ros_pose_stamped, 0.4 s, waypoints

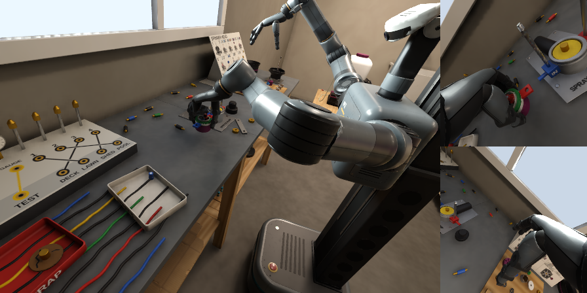R 479 -355 295, 0 0 -100, 100 0 0, 96, tips 17 -13 122, 29 106 123, 6 107 125, -18 107 121. L 588 86 69, 2 14 -99, -99 15 0, 50, tips 17 -9 124, 26 -75 125, 6 -76 125, -13 -42 57. Base. Camera 365 735 442, 18 -80 -57, -94 -30 13
right_pose: {position: {x: 0.4792, y: -0.3550, z: 0.2946}, orientation: {x: -0.707, y: -0.707, z: 0.000, w: 0.000}}
right_gripper: {position: 0.0960}
right_thumb: {thumb_x: 0.0168, thumb_y: -0.0127, thumb_z: 0.1219}
right_index: {index_x: 0.0291, index_y: 0.1060, index_z: 0.1235}
right_middle: {middle_x: 0.0056, middle_y: 0.1070, middle_z: 0.1246}
right_ring: {ring_x: -0.0180, ring_y: 0.1068, ring_z: 0.1211}
left_pose: {position: {x: 0.5875, y: 0.0855, z: 0.0691}, orientation: {x: -0.649, y: 0.758, z: 0.046, w: 0.051}}
left_gripper: {position: 0.0500}
left_thumb: {thumb_x: 0.0168, thumb_y: -0.0089, thumb_z: 0.1238}
left_index: {index_x: 0.0261, index_y: -0.0749, index_z: 0.1249}
left_middle: {middle_x: 0.0056, middle_y: -0.0760, middle_z: 0.1248}
left_ring: {ring_x: -0.0134, ring_y: -0.0417, ring_z: 0.0571}
base: {forward: 0.0000, left: 0.0000, turn_left: 0.000}

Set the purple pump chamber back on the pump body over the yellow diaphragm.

right_pose: {position: {x: 0.4790, y: -0.3554, z: 0.2947}, orientation: {x: -0.707, y: -0.707, z: 0.000, w: 0.000}}
left_pose: {position: {x: 0.5886, y: 0.0545, z: 0.1583}, orientation: {x: -0.649, y: 0.758, z: 0.047, w: 0.051}}
left_gripper: {position: 0.0353}
left_thumb: {thumb_x: 0.0180, thumb_y: -0.0281, thumb_z: 0.1219}
left_index: {index_x: 0.0252, index_y: -0.0647, index_z: 0.1235}
left_middle: {middle_x: 0.0056, middle_y: -0.0658, middle_z: 0.1226}
left_ring: {ring_x: -0.0133, ring_y: -0.0417, ring_z: 0.0569}
